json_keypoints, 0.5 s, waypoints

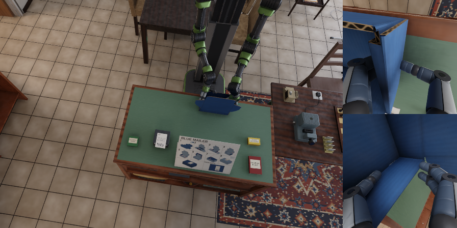R 531 -117 55, 73 -19 -66, 62 -25 75, 78, tips 0 -48 145, 12 47 146, -12 46 147. L 518 118 8, 15 -24 -96, 6 97 -23, 2, tips 0 7 124, 12 -12 129, -12 -13 129. Base. Camera 1498 -374 1797, -43 1 -90, -9 99 5
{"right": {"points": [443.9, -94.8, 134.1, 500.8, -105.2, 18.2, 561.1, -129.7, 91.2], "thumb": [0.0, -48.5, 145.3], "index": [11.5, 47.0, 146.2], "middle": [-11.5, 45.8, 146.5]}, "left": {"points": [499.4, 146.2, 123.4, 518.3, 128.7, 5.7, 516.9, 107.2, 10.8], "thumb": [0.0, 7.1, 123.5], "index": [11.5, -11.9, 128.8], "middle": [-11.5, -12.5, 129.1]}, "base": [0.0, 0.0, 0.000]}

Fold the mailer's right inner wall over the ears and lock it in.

{"right": {"points": [463.8, -101.3, 141.9, 505.6, -111.7, 21.9, 567.3, -136.2, 76.2], "thumb": [0.0, -41.0, 145.3], "index": [11.5, 46.1, 146.7], "middle": [-11.5, 45.7, 146.6]}, "left": {"points": [496.6, 149.2, 114.1, 514.4, 131.1, -3.6, 513.2, 111.7, 0.9], "thumb": [0.0, -5.2, 116.4], "index": [11.5, 3.1, 122.3], "middle": [-11.5, 3.4, 122.1]}, "base": [0.1, 0.1, 0.000]}
